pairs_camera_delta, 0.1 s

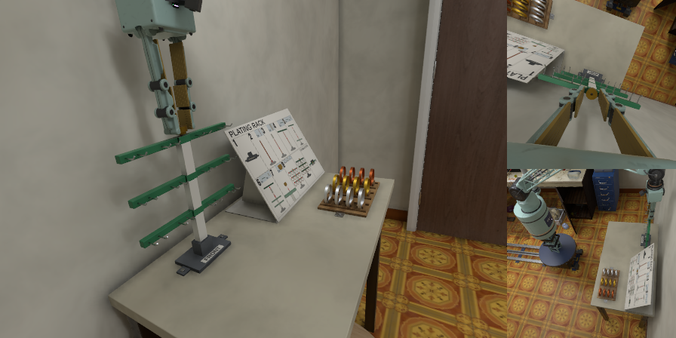R -156 -102 554, 10 94 33, -37 34 -86, 39. Camera 404, -10 -94 -33

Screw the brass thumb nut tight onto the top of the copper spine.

position x=+0 y=+1 z=+0 rotation rx=-1.6 ry=-14.6 rz=-5.1
